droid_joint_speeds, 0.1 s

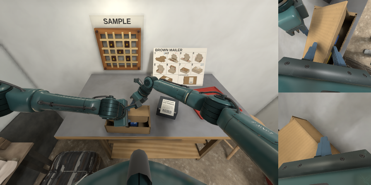R joints 67 8 -81 53 91 -59 -12, 570 41 910, 5 50 -87, 75 -59 -30, 0. L joints 81 34 -105 120 42 -66 9, 444 57 969, 49 -20 -85, -87 -7 -48, 45. Torso joints 490. Base. Head 0 42. Camera 113 0 1425, 74 0 -67, 0 -100 0

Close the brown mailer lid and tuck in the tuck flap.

[-0.01, 0.01, 0.00, 0.01, 0.00, 0.01, 0.00, 1.00, -0.11, -0.04, -0.04, 0.09, -0.15, -0.05, 0.11, 0.49, 0.001, 0.000, 0.000, 0.00, 0.00, 0.00]
